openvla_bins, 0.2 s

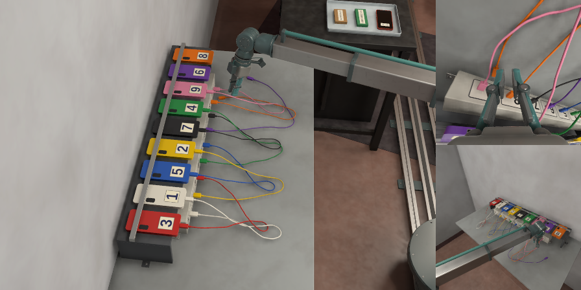R 60 -211 2028, -22 74 64, 46 65 -60, 12. Base. Camera 1434, 0 -66 -75

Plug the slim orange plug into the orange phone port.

129 131 134 132 151 142 33 128 128 128
